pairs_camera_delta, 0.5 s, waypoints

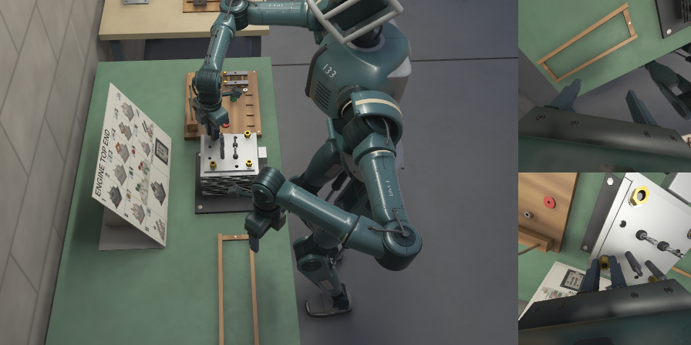R -139 -116 1661, 0 62 78, 65 60 -47, 18. L 17 154 1369, -1 61 79, 61 -62 49, 82. Base. Camera 1382, 1 -62 -79

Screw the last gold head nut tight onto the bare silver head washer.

R: position x=+0 y=+0 z=+1 rotation rx=-0.2 ry=+15.0 rz=+19.0 grip=-8 | L: position x=+0 y=+0 z=+0 rotation rx=-0.3 ry=-0.1 rz=-0.4 | base forward=+0 left=+0 turn_left=+0.0
